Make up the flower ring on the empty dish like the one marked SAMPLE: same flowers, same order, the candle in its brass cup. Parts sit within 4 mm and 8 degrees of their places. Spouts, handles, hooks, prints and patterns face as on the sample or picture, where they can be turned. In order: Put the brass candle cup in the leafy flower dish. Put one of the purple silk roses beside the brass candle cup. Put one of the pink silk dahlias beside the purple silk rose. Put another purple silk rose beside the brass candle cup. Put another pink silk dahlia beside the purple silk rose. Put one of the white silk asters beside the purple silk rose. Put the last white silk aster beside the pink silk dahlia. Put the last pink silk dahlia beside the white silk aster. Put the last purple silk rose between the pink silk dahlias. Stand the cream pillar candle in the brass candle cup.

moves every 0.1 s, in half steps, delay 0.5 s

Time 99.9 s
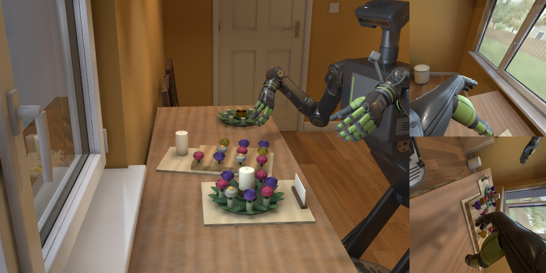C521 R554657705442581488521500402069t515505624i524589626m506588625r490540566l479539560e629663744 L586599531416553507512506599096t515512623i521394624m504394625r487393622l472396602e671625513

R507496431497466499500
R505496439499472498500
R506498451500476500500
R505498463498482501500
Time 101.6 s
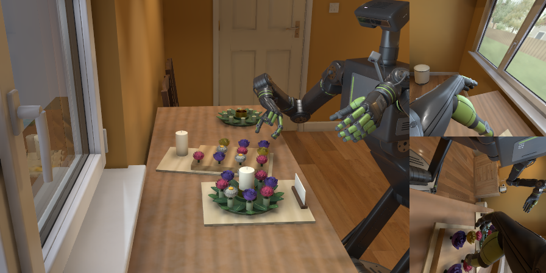C521 R557658669458580458571500430061t516508624i524583626m506585625r490540566l479539560e607659741 L586599531416553507512505599096t515512623i521394624m504394625r487393622l472396602e671625513

R501510502t500508499i499496499m500495499r500500499l500500499
Rt499500500i500501500m500499500r500500501l500500501
Rt500499500
Rm500502500
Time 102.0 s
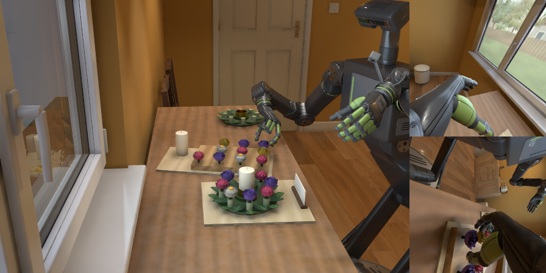C521 R557667670458580457571500430055t515511624i524580626m506582626r490540566l479539560e612662739 L586599531416553507512505599096t515512623i521394624m504394625r487393622l472396602e671625512

Rt500499500
Rl501500500
hold
hold
Rt500510500i500494499m500491500
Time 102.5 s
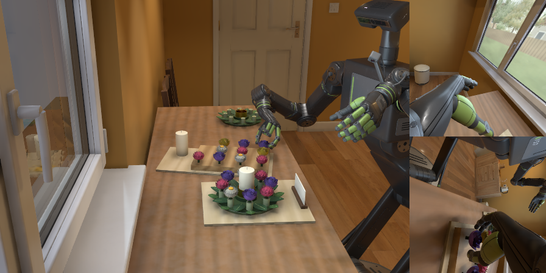C521 R557669670458580457571500430052t515513624i524580626m506580625r490540566l479539560e613663739 L586599531416553507512505599096t515512623i521394624m504394625r487393622l472396602e671625512

Rm500489500
Rt500505500i500495500m500495500
R501500502t500498500i500496500m500501500
Ri500496501
Rt500502500i500499500m500498500l500500499
Rt501508499i499499499m500495499r500500498l500500498
Rt501512498i499497499m500494499r500500497l500500497
Rt500508499m500496499r500500497
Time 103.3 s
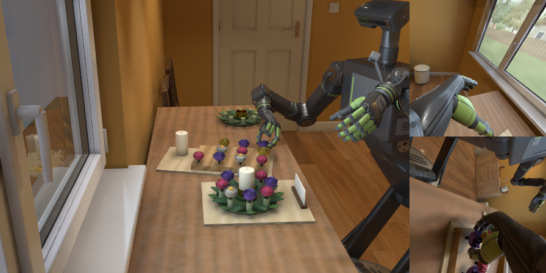C521 R557669670458580457571500430041t515519625i524574625m506575626r490540566l479539560e613663740 L586599531416553507512505599096t515512623i521394624m504394625r487393622l472396602e671625512

Rt500508499i500496500m500495499r500500497l501500497
Rr500500497
Rt500508499i500496500m500494499r500500497l501501498
Rt500509499i500496499r500500497l500500498
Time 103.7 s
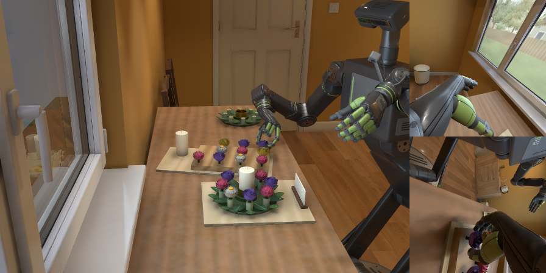C521 R557669671458580457571500430039t515519624i523573625m506574625r490540565l479539559e613663740 L586599531416553507512505599096t515512623i521394624m504394625r487393622l472396602e671625512

R501494502t500510499i500495499m500494499l500500498
R501486502t500510498r500501497l500500498
R501474502l500501498
R500466500t500510498m500494498
